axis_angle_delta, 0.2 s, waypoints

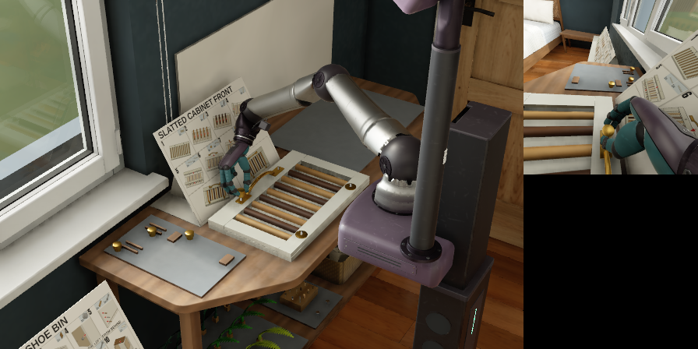R 597 -83 68, -40 17 -90, 38 93 0, 18, tips 16 30 124, 23 63 125, 7 63 125, -10 43 56, -22 42 51. Base. Camera -540 1453 1382, 47 -69 -55, -83 -56 -1

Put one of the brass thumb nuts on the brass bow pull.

position: 0.0 0.0 -0.2; rotation: 0.19 0.76 0.63 0.1; gripper: 0.3; thumb: 0.1 1.4 -0.4; index: -0.1 -0.8 -0.3; middle: 0.0 -0.7 -0.3; ring: 0.0 0.0 0.0; little: 0.0 0.0 0.0
base: 0.0 0.0 0.0
